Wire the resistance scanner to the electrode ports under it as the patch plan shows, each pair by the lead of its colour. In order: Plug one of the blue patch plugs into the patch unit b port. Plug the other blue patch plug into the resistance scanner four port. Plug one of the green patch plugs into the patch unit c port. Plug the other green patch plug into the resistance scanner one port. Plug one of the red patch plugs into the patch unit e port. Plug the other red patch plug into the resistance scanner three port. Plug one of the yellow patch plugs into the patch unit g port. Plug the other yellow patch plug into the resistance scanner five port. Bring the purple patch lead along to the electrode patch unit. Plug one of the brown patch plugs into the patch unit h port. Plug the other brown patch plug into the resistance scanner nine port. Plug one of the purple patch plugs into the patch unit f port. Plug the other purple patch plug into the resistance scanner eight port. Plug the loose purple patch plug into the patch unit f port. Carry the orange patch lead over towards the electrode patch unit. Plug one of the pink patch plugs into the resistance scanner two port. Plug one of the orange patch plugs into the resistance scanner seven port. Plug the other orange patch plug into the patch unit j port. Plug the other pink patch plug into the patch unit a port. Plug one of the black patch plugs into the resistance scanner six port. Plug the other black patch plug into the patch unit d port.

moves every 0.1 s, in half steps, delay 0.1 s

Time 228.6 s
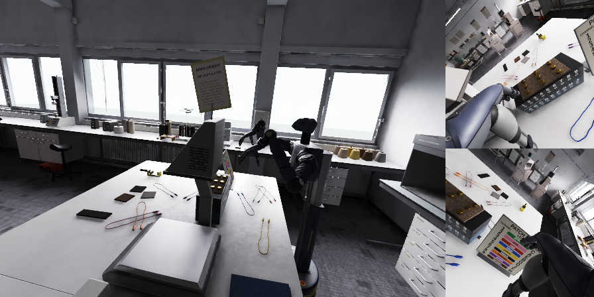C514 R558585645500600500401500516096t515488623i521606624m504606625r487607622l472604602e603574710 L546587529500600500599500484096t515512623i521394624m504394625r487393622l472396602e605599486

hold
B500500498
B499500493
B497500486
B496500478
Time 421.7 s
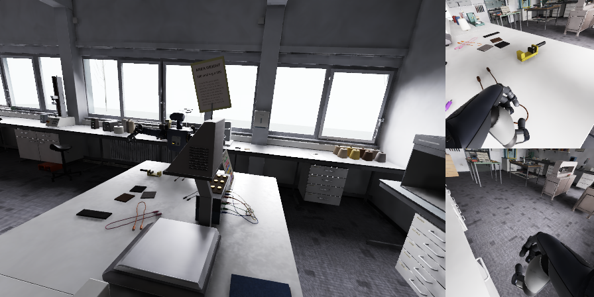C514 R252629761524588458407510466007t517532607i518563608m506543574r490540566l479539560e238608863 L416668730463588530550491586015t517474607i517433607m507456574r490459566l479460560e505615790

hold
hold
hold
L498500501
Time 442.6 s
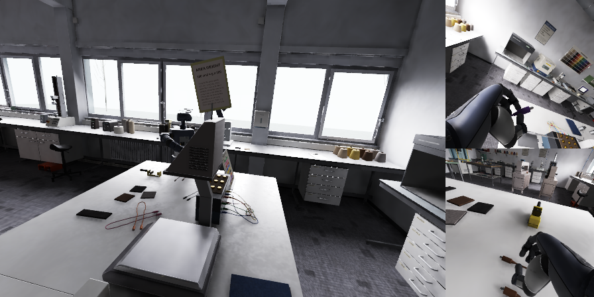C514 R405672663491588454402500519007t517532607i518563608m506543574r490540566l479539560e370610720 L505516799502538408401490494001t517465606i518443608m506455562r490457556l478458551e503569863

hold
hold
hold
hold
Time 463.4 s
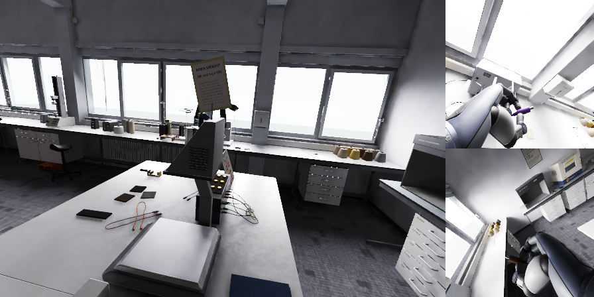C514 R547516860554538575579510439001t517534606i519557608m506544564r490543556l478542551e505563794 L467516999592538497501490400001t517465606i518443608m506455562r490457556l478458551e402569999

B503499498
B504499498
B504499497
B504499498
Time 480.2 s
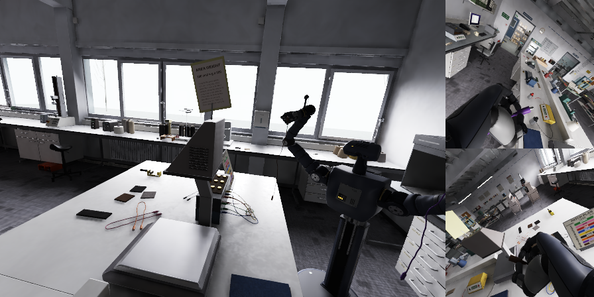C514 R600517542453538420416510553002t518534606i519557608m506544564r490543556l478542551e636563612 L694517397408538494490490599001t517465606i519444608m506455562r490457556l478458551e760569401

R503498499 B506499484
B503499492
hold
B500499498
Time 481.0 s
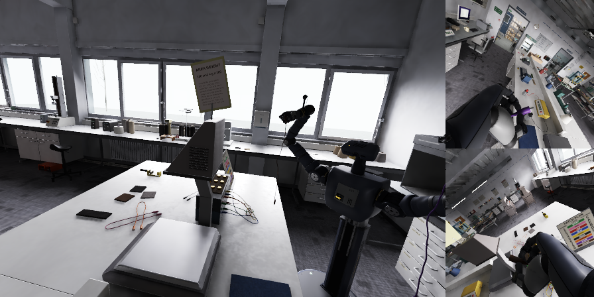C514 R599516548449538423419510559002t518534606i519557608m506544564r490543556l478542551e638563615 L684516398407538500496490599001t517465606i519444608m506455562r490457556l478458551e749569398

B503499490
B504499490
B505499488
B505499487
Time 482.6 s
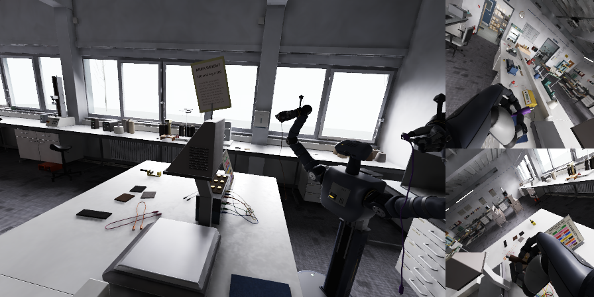C514 R596517567436538433431510572002t518534606i519557608m506544564r490543556l478542551e647563626 L653516404409538516514490599001t517465606i519444608m506455562r490457556l478458551e717569392

B505499486
B505499486
B504499488
B503499490
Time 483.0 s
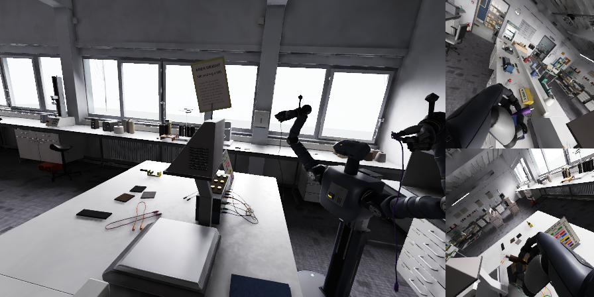C514 R596517572433538436434510575002t518534606i519557608m506544564r490543556l478542551e649563628 L646516406410538520518490598001t517465606i519444608m506455562r490457556l478458551e709569392

B503499490
B503499491
B502499493
B501499495
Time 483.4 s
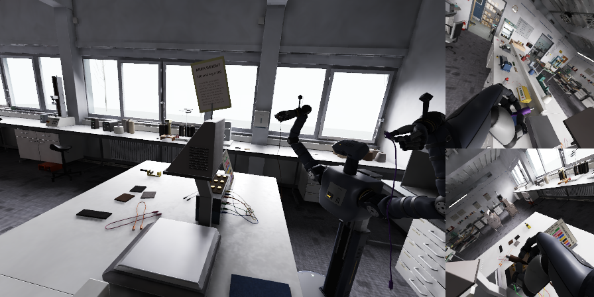C514 R596516574431538438437510577002t518534606i519557608m506544564r490543556l478542551e651563630 L641516408410538523521490597001t517465606i519444608m506455562r490457556l478458551e704569391

hold
B501499498
hold
B500499499
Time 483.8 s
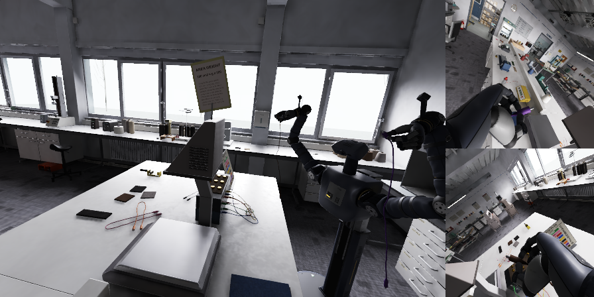C514 R596517575430538439437510577002t518534606i519557608m506544564r490543556l478542551e651563630 L640516408411538524522490597001t517465606i519444608m506455562r490457556l478458551e703569391

B500499498
hold
B500499497
B501499496
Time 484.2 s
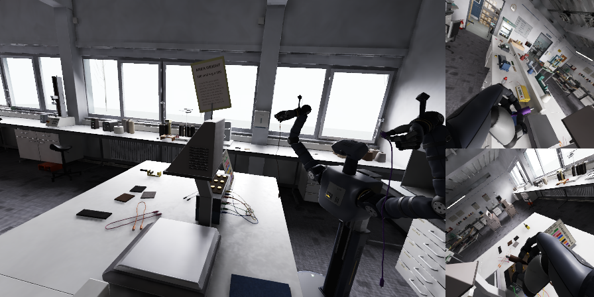C514 R596517576430538439438510578002t518534606i519557608m506544564r490543556l478542551e652563630 L639516408411538524522490597001t517465606i519444608m506455562r490457556l478458551e702569391

B501499495
B501499496
B502499496
B502499495
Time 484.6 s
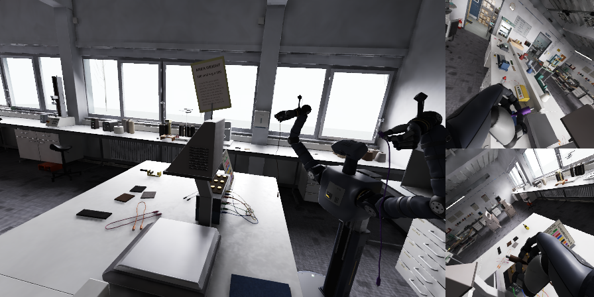C514 R596517577429538440439510578002t518534606i519557608m506544564r490543556l478542551e653563631 L637516409411538525523490597001t517465606i519444608m506455562r490457556l478458551e700569391

B502499495
B502499494
B502499494
B502499494
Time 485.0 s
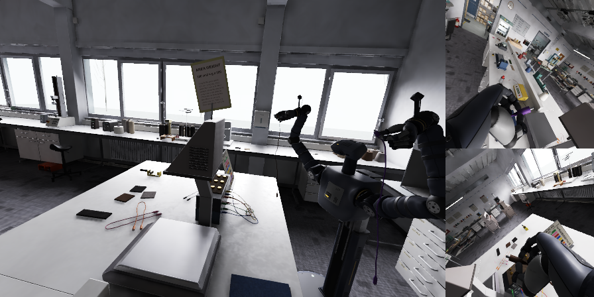C514 R596517579428538441440510579002t518534606i519557608m506544564r490543556l478542551e654563632 L634516410411538527525490596001t517465606i519444608m506455562r490457556l478458551e696569391

B502499493
B503499492
B503499492
B503499492
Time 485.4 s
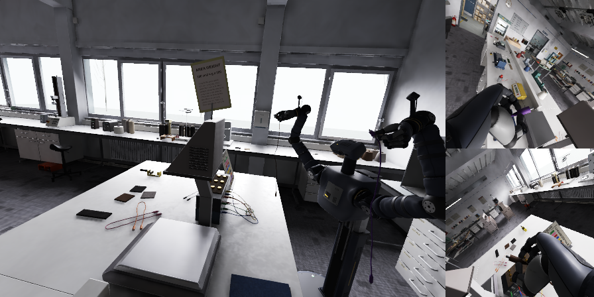C514 R596516581427538443442510581002t518534606i519557608m506544564r490543556l478542551e655563633 L631516412412538529527490596001t517465606i519444608m506455562r490457556l478458551e692569392

B502499492
B503499492
B503499491
B503499492
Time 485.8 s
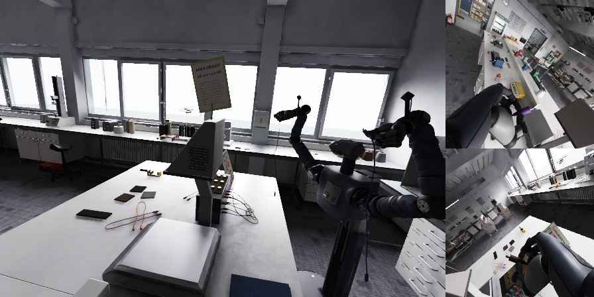C514 R596517584426538445444510582002t518534606i519557608m506544564r490543556l478542551e656563634 L627516414413538531529490595001t517465606i519444608m506455562r490457556l478458551e688569392

B503499492
B503499491
B503499491
B503499491
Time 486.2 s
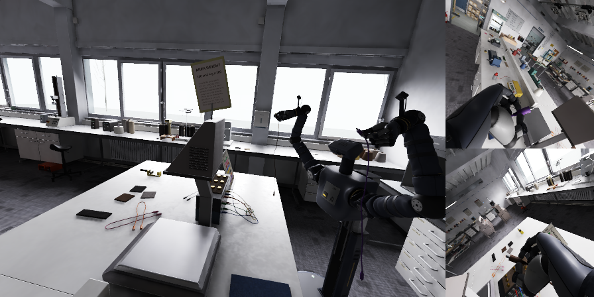C514 R597517587424538447446510584002t518534606i519557608m506544564r490543556l478542551e658563635 L622516416414538533532490594001t517465606i519444608m506455562r490457556l478458551e683569392

B503499491
B502499492
B502499492
B503499491
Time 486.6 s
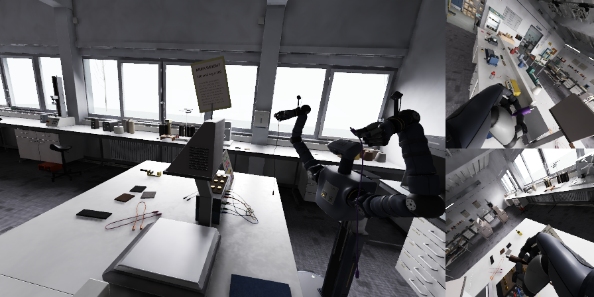C514 R597517590423538449448510585002t518534606i519557608m506544564r490543556l478542551e660563636 L618516418415538535534490593001t517465606i519444608m506455562r490457556l478458551e678569393

B503499491
B502499493
B502499494
B502499493
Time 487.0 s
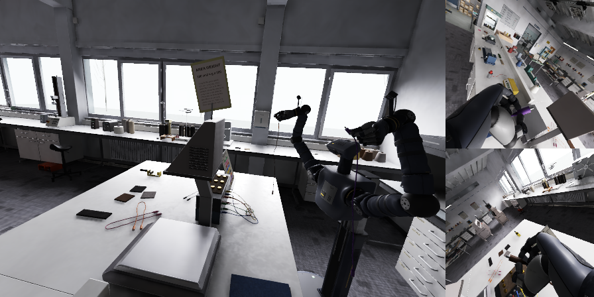C514 R597517592422538451450510586002t518534606i519557608m506544564r490543556l478542551e661563637 L615516420416538538537490592001t517465606i519444608m506455562r490457556l478458551e674569393

B502499493
B502499494
B502499494
B502499495
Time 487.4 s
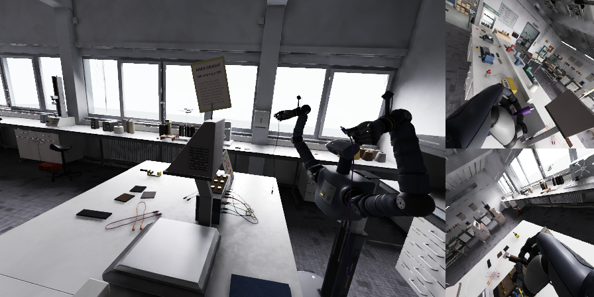C514 R598516594421538452452510587002t518534606i519557608m506544564r490543556l478542551e663563638 L612516422416538539539490592001t517465606i519444608m506455562r490457556l478458551e670569394

B502499495
B501499496
B501499497
B501499497
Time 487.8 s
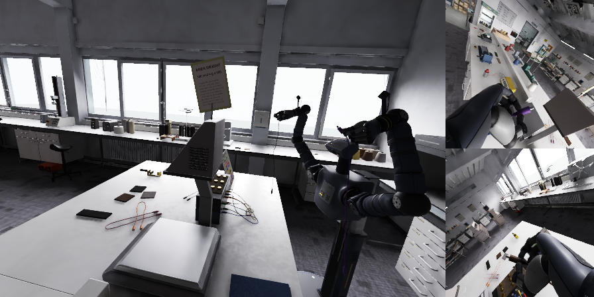C514 R598517596420538453453510588002t518534606i519557608m506544564r490543556l478542551e663563638 L609516423417538540540490591001t517465606i519444608m506455562r490457556l478458551e668569394

B500499497
hold
hold
B501499498
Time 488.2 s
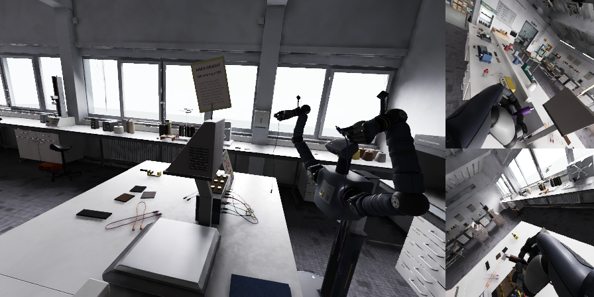C514 R598517596420538454454510588002t518534606i519557608m506544564r490543556l478542551e664563639 L609516424417538541540490591001t517465606i519444608m506455562r490457556l478458551e667569395

B504499489
B510499474
L494500504 B515499460
R494502506 B518499456
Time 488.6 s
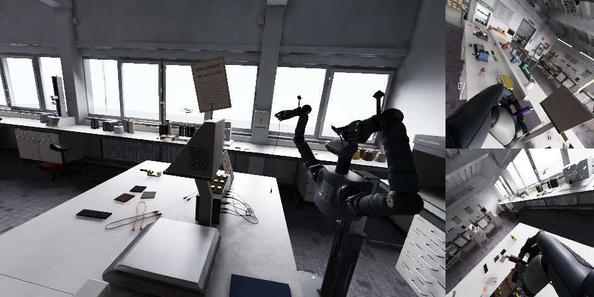C514 R601516600418538458458509590002t518534606i519557608m506544564r490543556l478542551e668563640 L603516427419538545545490589001t517465606i519444608m506455562r490457556l478458551e659569396

B517499461
R500500502 L500500502 B512499474
B504499491
R509496491t501504498 L513498490
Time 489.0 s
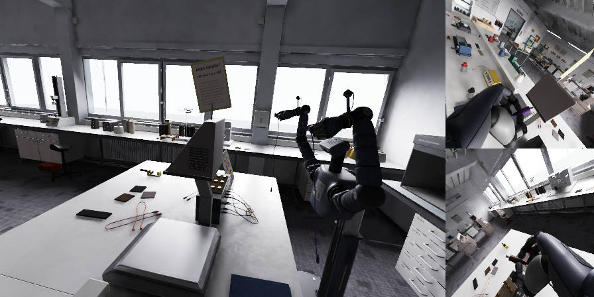C514 R603517614413538468469510595002t518534606i519557608m506544564r490543556l478542551e676563644 L583517443425539554555490583001t517465606i519444608m506455562r490457556l478458551e637569403

hold
Rt500503498
hold
hold
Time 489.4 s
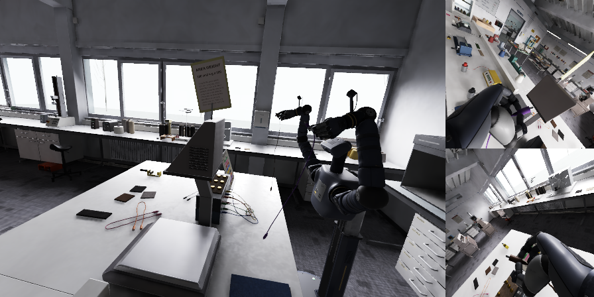C514 R605516612413538468469510595002t518534606i519557608m506544564r490543556l478542551e675563644 L586516440425538554555490583001t517465606i519444608m506455562r490457556l478458551e638569403

hold
hold
hold
hold
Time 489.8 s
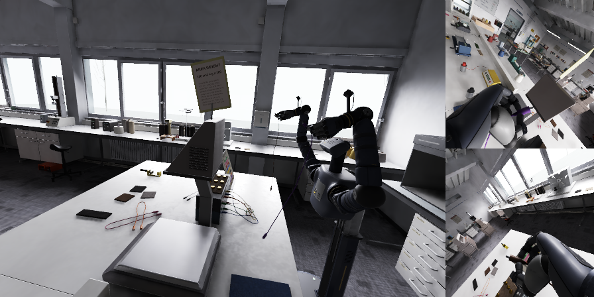C514 R604517613413538468470510595002t518534606i519557608m506544564r490543556l478542551e676563644 L585516442425538554555490583001t517465606i519444608m506455562r490457556l478458551e637569403

B500500500
hold
hold
hold
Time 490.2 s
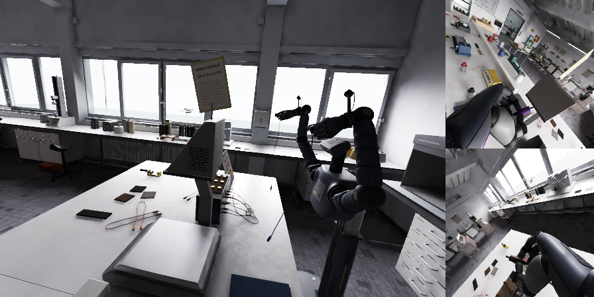C514 R604517613413538468470510595002t518534606i519557608m506544564r490543556l478542551e676563644 L585516442425538555555490583001t517465606i519444608m506455562r490457556l478458551e637569403

hold
hold
hold
hold
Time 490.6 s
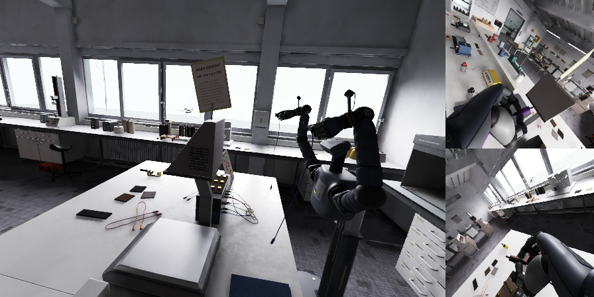C514 R604516613413538468470510595002t518534606i519557608m506544564r490543556l478542551e676563644 L585516441425538555555490583001t517465606i519444608m506455562r490457556l478458551e637569403

hold
hold
hold
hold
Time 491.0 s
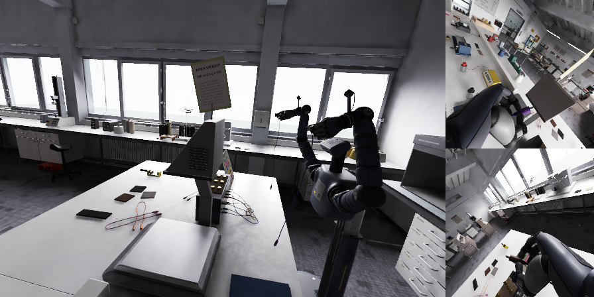C514 R604517613413538468470510595002t518534606i519557608m506544564r490543556l478542551e676563644 L585516442425538555555490583001t517465606i519444608m506455562r490457556l478458551e637569403

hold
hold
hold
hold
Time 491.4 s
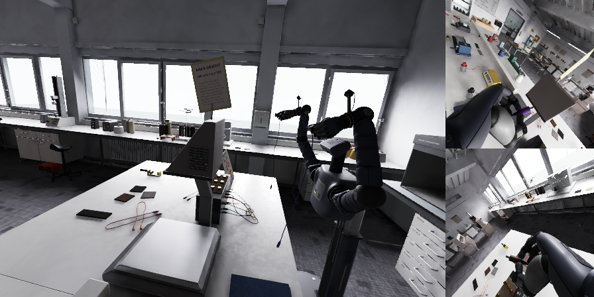C514 R604517613413538468470510595002t518534606i519557608m506544564r490543556l478542551e676563644 L585516442425538555555490583001t517465606i519444608m506455562r490457556l478458551e637569403

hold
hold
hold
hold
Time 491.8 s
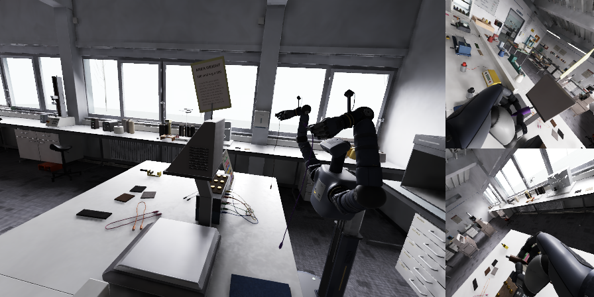C514 R604517613413538468470510595002t518534606i519557608m506544564r490543556l478542551e676563644 L585516441425538555555490583001t517465606i519444608m506455562r490457556l478458551e637569403

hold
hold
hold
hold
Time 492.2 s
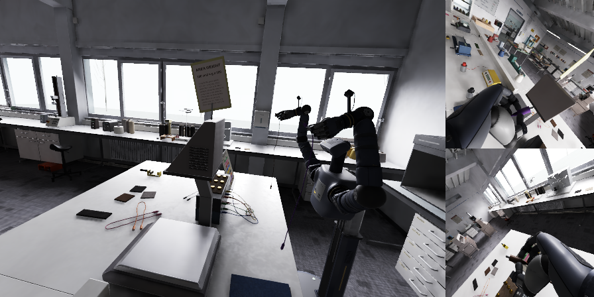C514 R604517613413538468470510595002t518534606i519557608m506544564r490543556l478542551e676563644 L585516442425538555555490583001t517465606i519444608m506455562r490457556l478458551e637569403

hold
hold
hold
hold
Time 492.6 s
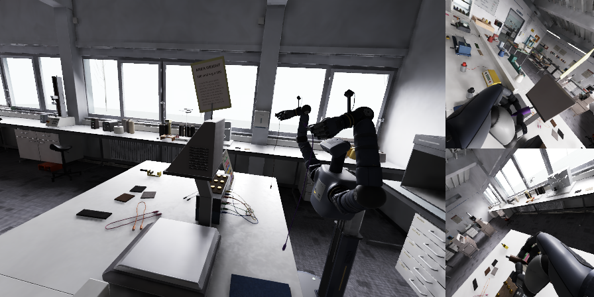C514 R604517613413538468470510595002t518534606i519557608m506544564r490543556l478542551e676563644 L585516442425538555555490583001t517465606i519444608m506455562r490457556l478458551e637569403

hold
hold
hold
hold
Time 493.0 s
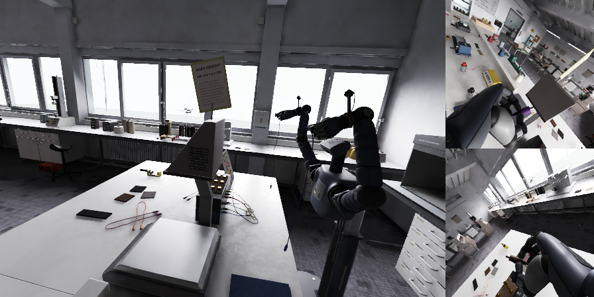C514 R604517613413538468470510595002t518534606i519557608m506544564r490543556l478542551e676563644 L585516442425538555555490583001t517465606i519444608m506455562r490457556l478458551e637569403

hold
R499506504502498500500
R497512508502494500500
R494518513502490500500
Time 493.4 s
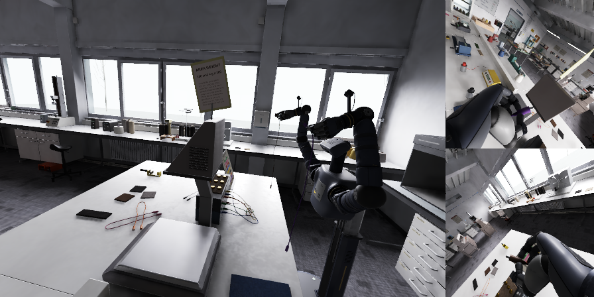C514 R604517613413538468469509595002t518534606i519557608m506544564r490543556l478542551e676563644 L585516441425538555555490583001t517465606i519444608m506455562r490457556l478458551e637569403

R492522517504488499500
R491524519504488499500
R490524518504488499500
R490524516506488497500
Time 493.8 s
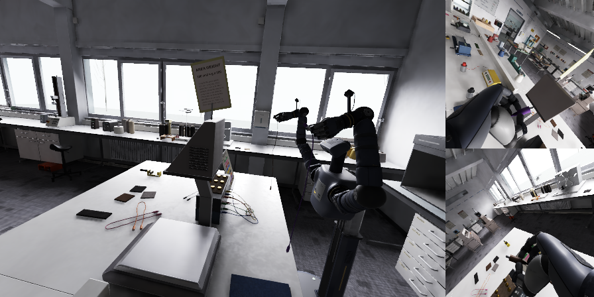C514 R602522617416539462462507592002t518534606i519557608m506544564r490543556l478542551e677569648 L585516442425538555555490583001t517465606i519444608m506455562r490457556l478458551e637569403

R490524516506488497500
R492522515504488499500
R492522517504488499500
R491522519504488499500
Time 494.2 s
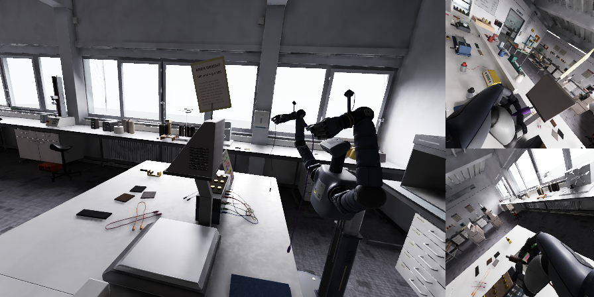C514 R600527620420542456453504588002t518534606i519557608m506544564r490543556l478542551e677575652 L585516441425538555555490583001t517465606i519444608m506455562r490457556l478458551e637569403

R490524518504488497500
R490524518506488497500
R490524516506488499500
R492524515504488499500
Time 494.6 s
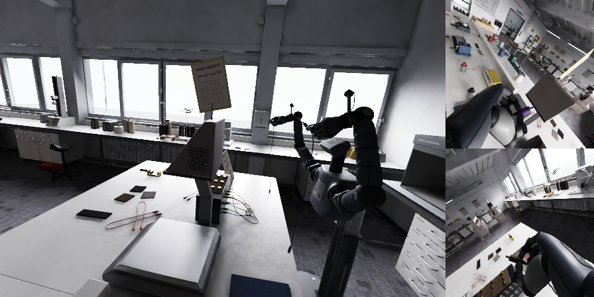C514 R599532624425544450445502584002t518534606i519557608m506544564r490543556l478542551e678580654 L585516442425538555555490583001t517465606i519444608m506455562r490457556l478458551e637569403

R494522515504488499500
R495518511
R497514506500496500500
R498510502
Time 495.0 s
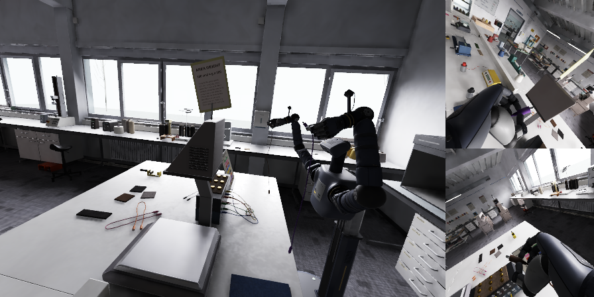C514 R597537626429546446439500579002t518534606i519557608m506544564r490543556l478542551e680585656 L585516442425538555555490583001t517465606i519444608m506455562r490457556l478458551e637569403

R500506500
R500504498
R500506500
R500506500
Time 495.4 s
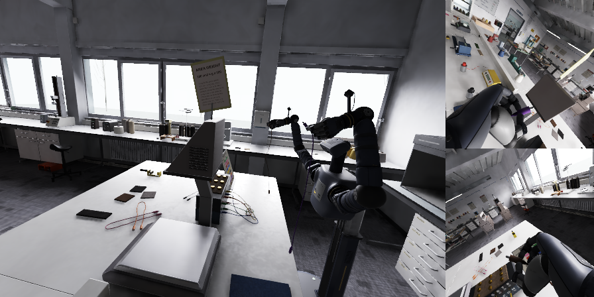C514 R597539627430546445438500579002t518534606i519557608m506544564r490543556l478542551e680587657 L585516441425538555555490583001t517465606i519444608m506455562r490457556l478458551e637569403

R500506500
R502504500
R502502500
R500502500
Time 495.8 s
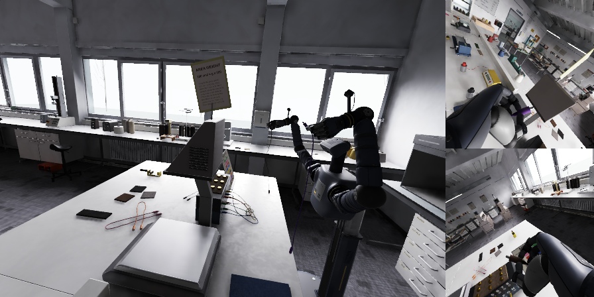C514 R597540627430546445438500579002t518534606i519557608m506544564r490543556l478542551e681588657 L585516442425538555555490583001t517465606i519444608m506455562r490457556l478458551e637569403

hold
R500500500
hold
hold
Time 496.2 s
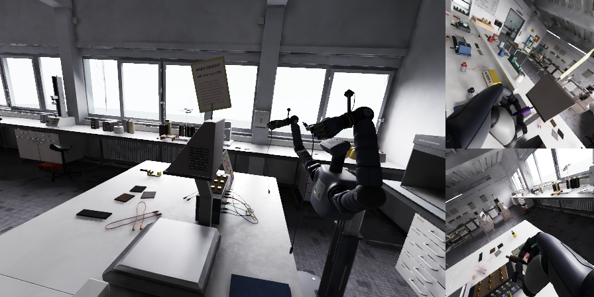C514 R597540627430546445438500579002t518534606i519557608m506544564r490543556l478542551e681588657 L585516442425538555555490583001t517465606i519444608m506455562r490457556l478458551e637569403

hold
R502498500
hold
hold
hold
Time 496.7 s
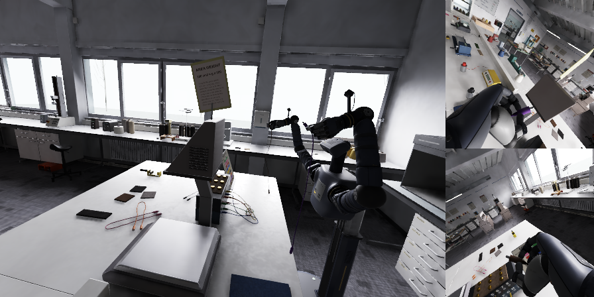C514 R597540627430546445438500579002t518534606i519557608m506544564r490543556l478542551e681588657 L585516442425538555555490583001t517465606i519444608m506455562r490457556l478458551e637569403

hold
hold
R506524499501506494500
R514552498503512490500
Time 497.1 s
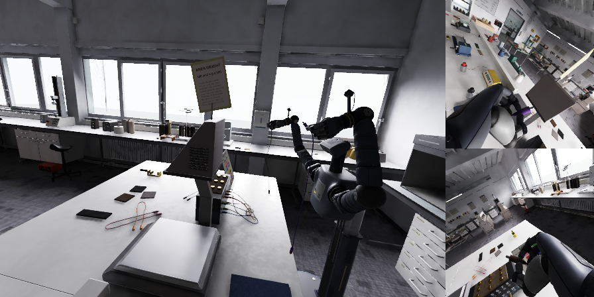C514 R597541627430546446439500579002t518534606i519557608m506544564r490543556l478542551e681588657 L585516442425538555555490583001t517465606i519444608m506455562r490457556l478458551e637569403

R520582499504516483500
R524602499505520477500
R524612497507524475500t501503499i501495497
R524614497507524475500t501504499i501494496
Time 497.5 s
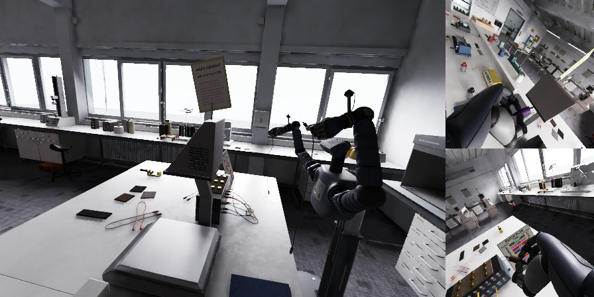C514 R602560627430557457451505587002t518534606i519557608m506544564r490543556l478542551e684594659 L585516442425538555555490583001t517465606i519444608m506455562r490457556l478458551e637569403

R522612497505524475500t501505498i501493496m500501499
R522612495504524473500t500506497i501492495l500500499
R517612492506524471500t501508496
R506610487508524471500i502491495e494494499
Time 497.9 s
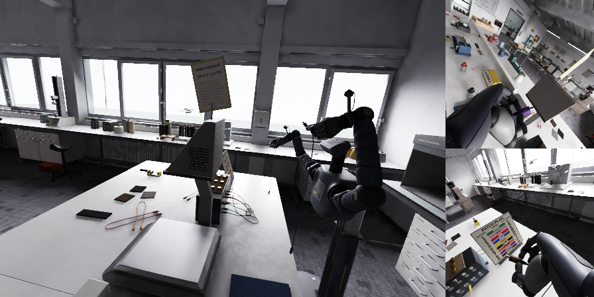C514 R607586626436571472469509595002t518534606i519556607m506545563r490543556l478542551e688601660 L585516442425538555555490583001t517465606i519444608m506455562r490457556l478458551e637569403

R477600469511522466500t501508496
R451588452513520464500
R433584443508516473500
R429580441500514488500t500505498i500494497
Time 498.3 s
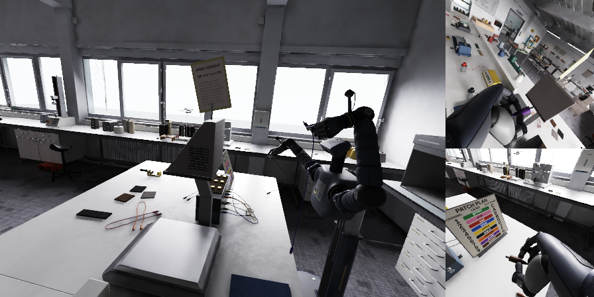C514 R603605621449585486485507599002t518534606i519556607m506545563r490543556l478542551e678593658 L585516442425538554555490583001t517465606i519444608m506455562r490457556l478458551e637569403

R433578443495512497500t501506497i501493496
R436578444494510499500t501507497
R434578445494510501500t501508496i502491495
R431576443494510501500e409494456
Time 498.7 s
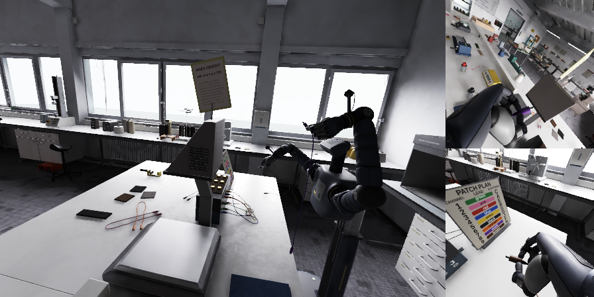C514 R586625607454588490497509599002t518534606i519556608m506545563r490543556l478542551e657586652 L585516442425538554555490583001t517465606i519444608m506455562r490457556l478458551e637569403

R431576441494508501500t501509496i501490495e412500452
R431576443494508501500
R434578445494510501500
R436580444492510501500
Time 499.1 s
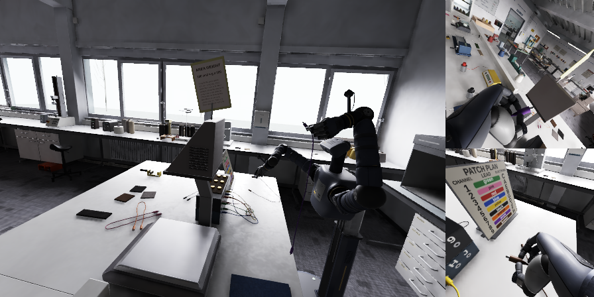C514 R571642594453588490504513599002t518534606i519556608m506545563r490543556l478542551e637587641 L585516441425538554555490583001t517465606i519444608m506455562r490457556l478458551e637569403

R440586450492512499500
R446590457492514499500
R449592465492516497500
R452590474492516497500
